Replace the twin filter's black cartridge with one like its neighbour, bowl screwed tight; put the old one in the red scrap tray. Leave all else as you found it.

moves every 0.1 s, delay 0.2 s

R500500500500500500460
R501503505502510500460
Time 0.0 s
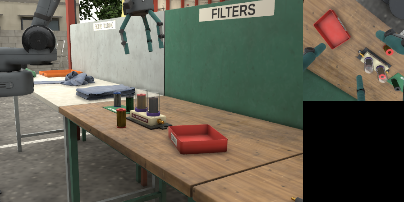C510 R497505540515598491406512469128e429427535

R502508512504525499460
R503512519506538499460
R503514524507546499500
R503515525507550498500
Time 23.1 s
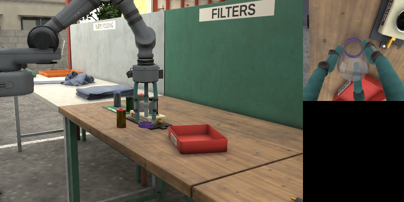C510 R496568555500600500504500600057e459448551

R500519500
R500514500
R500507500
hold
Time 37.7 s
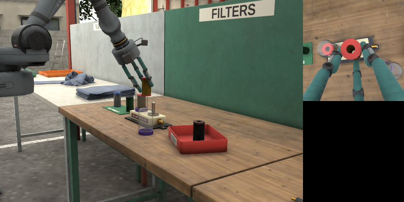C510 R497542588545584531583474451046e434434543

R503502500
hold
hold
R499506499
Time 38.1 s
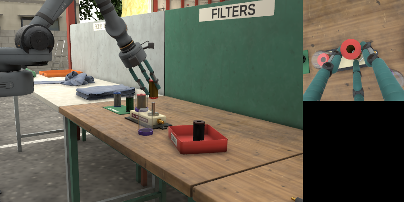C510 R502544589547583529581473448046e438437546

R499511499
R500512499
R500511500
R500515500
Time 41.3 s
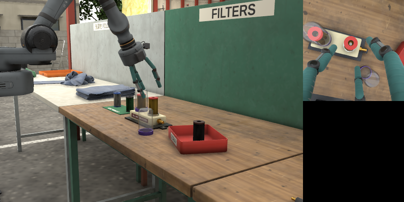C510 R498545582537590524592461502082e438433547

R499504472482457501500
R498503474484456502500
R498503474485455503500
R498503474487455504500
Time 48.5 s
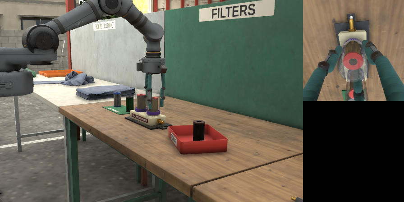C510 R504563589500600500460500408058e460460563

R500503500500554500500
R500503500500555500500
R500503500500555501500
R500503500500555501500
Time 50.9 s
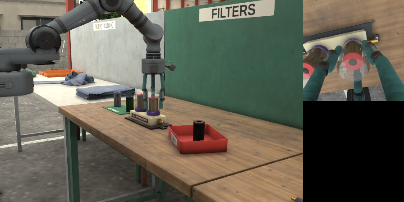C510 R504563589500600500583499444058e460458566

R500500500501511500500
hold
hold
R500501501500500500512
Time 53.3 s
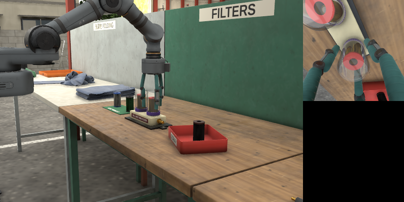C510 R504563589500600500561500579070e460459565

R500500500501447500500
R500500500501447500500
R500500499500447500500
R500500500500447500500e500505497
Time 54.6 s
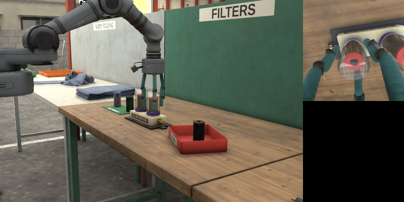C510 R504563589500600500409500542070e460460563

hold
hold
hold
hold
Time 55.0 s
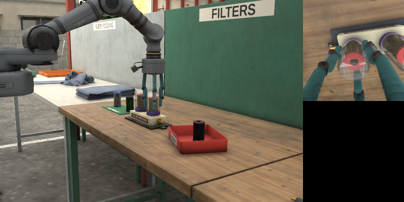C510 R504563589500600500409500542058e460460563

hold
R500501500500508500500
R500502500500519500500
R500502500500533500500
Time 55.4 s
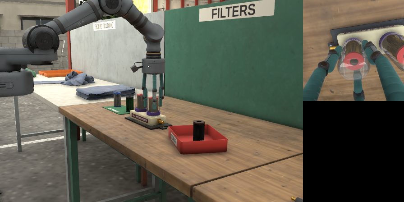C510 R504563589500600500409500542057e460460563

R500502500500545500500
R500502500500551500500
R500501500500552501500
R500501500500553501500
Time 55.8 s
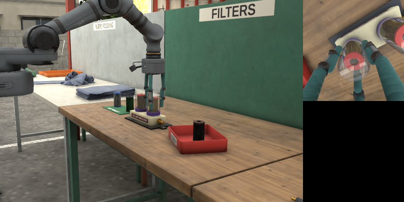C510 R504563589500600500438500579057e460460564

R500501500500552500500
R500501500500552500500e500501499
R500501500500552501500
R500501500500552501500
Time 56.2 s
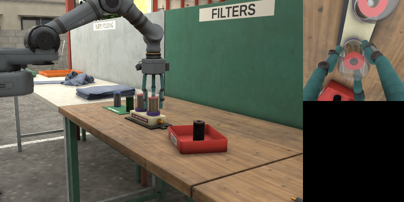C510 R504563589500600500512500599057e460459564

R500501500499552501500
R500501500499552501500
R500501500500551501500
R500501500500552501500
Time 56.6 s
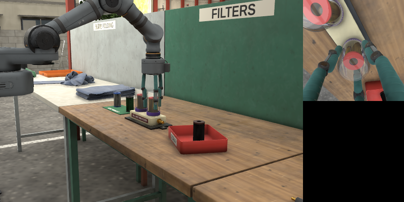C510 R504563589501600500579499561057e460459564

R500500500500552501500
R500500500500552501500
R500500500500552501500e501502500
R500500500500552501500
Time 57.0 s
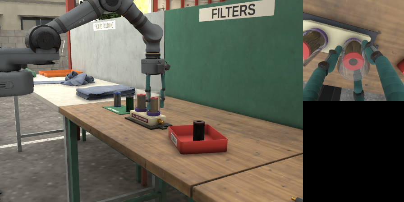C510 R504563589501600500599499487057e460458566

R500500500501548501500
R500500500501530501500
R500500500500511501500
hold
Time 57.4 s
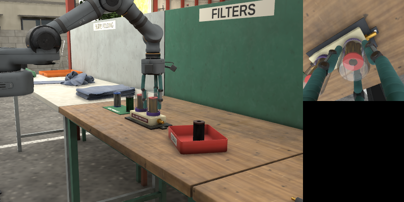C510 R504564589501600500562499422057e460458566

hold
R500500500501500501512
hold
R500500500500500500500
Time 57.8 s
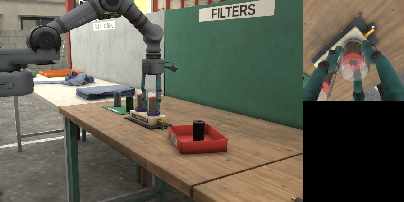C510 R504564589501600500554499416057e460458566

hold
R499500500500498500500
R500500500500491500500
R501500500500482500500
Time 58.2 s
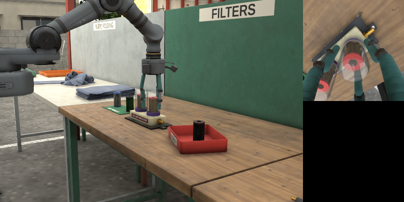C510 R504563589500600500554500416070e460458566

R500500500500468500500
R500500500500455500500
R500500500500449500500
R500500500500447500500
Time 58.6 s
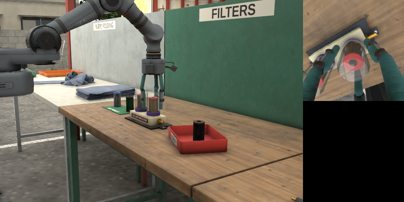C510 R504563589500600500576500435070e460458566

R500500500500447500500
R500500499501447500500
R500500500501447500500
R500500500500448500500
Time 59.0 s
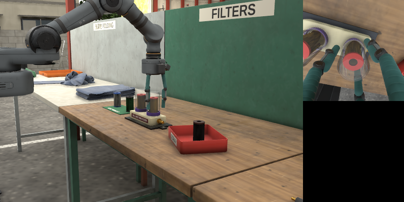C510 R504563589500600500600500508070e460458566

R500500500500448500500
R500500500500448500500e500505496
R500500500500447500500
R500500499501447500500
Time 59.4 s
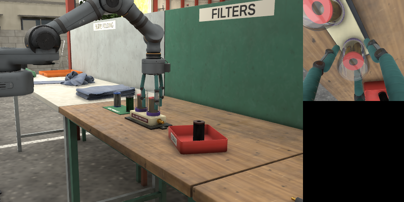C510 R504563589500600500563500577070e460459565

R500500500501447500500
R500500501500448500500
R500500501500448500500
R500500500500447500500
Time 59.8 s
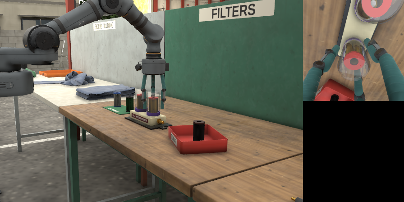C510 R504563589500600500488500599070e460460564

R500500500500447500500
R500500500500448500500
R500500500500448500500
R500500500500451500500
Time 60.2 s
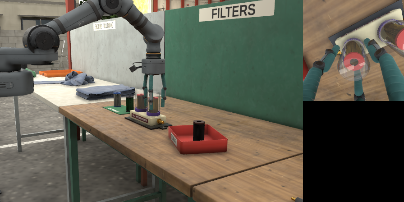C510 R504563589500600500420500560070e460460564

R500500500500469500500
hold
hold
hold
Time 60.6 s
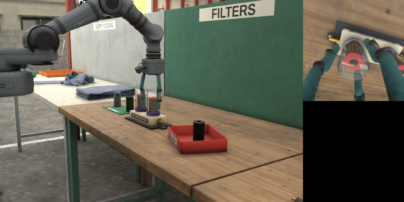C510 R504563589500600500400500499070e460460564

R500500499500500500476
hold
R500500500
hold
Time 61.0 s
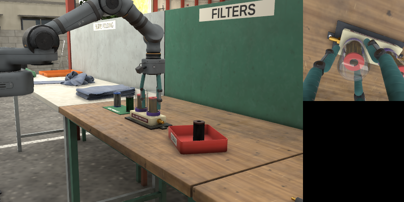C510 R504563589500600500400500497066e460460564

hold
hold
hold
hold
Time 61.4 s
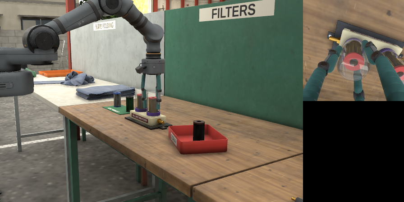C510 R504563589500600500400500497058e460460564

R500501500500508500500
R500501500500518500500
R500501500500532500500
R500501500500543501500e500502498
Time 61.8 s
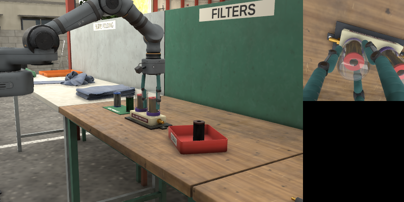C510 R504563589500600500400500506057e460460564

R500501500500547501500
R500501500500548501500
R500501500500548501500
R500501500500549501500
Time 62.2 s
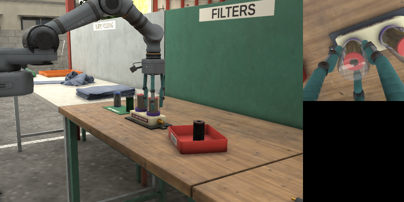C510 R504563589500600500424500564057e460461564

R500501500500549501500
R500501500500548501500
R500501500500548501500
R500501500500548501500e501502499
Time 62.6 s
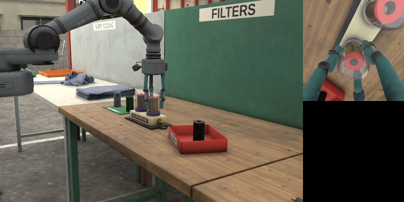C510 R504564589500600500487500599057e460460564

R500501500500549501500
R500501500500549501500
R500501500500548501500
R500500500500549501500
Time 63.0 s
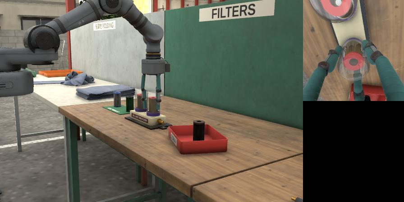C510 R504564589501600500557500582057e460460564

R500500500500549501500
R500500500500547501500
R500500500500539501500
R500500500500531501500
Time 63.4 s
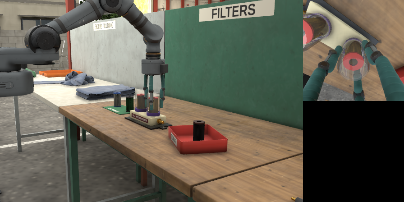C510 R504564589501600500597499522057e460459565

R500500500500527501500
R500500500500527501500e501502499
R500500500500527501500
R500500500500528500500
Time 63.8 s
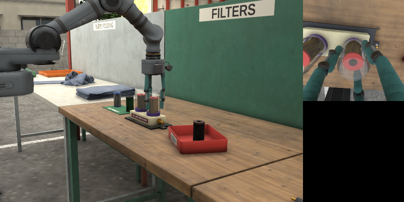C510 R504564589500600500598500479058e460458566

R500500500500519500500
hold
hold
R500500500500503500526
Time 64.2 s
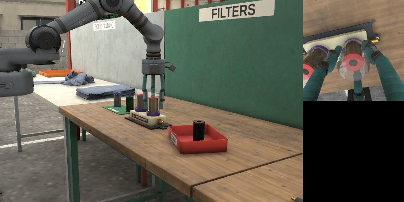C510 R504564589500600500587500451058e461458566

hold
hold
hold
hold
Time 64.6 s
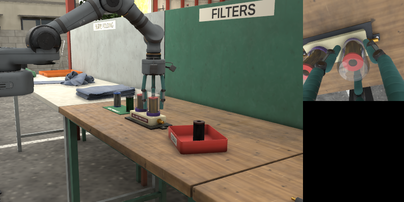C510 R504564589500600500586500449068e461458566

hold
R500498500
R500489500
R500477500
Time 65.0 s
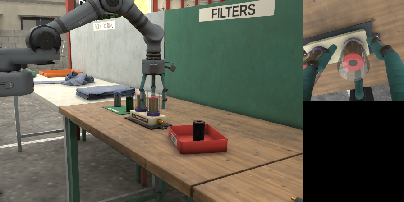C510 R504564589500600500586500449084e461458566

R500463500
R499454500501499499500
R495454497503497495500
R490458494504494491500
